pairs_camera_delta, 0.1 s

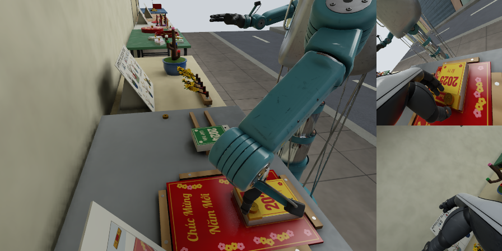R 164 -512 1024, -60 40 -69, -80 -34 50, 96, tips 15 -12 123, 21 106 124, 4 106 125. L 137 165 473, 0 84 54, -50 47 -73, 37, tips 15 -21 124, 24 -73 125, 6 -73 126. Base. Camera 459, 0 -84 -54

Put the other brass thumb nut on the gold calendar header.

R: position x=+0 y=+0 z=+0 | L: position x=-13 y=-27 z=+17 rotation rx=+0.0 ry=-2.8 rz=-1.8 grip=+1 thumb thumb_x=+0 thumb_y=+0 thumb_z=+0 index index_x=+0 index_y=-1 index_z=+0 middle middle_x=+0 middle_y=+0 middle_z=+0
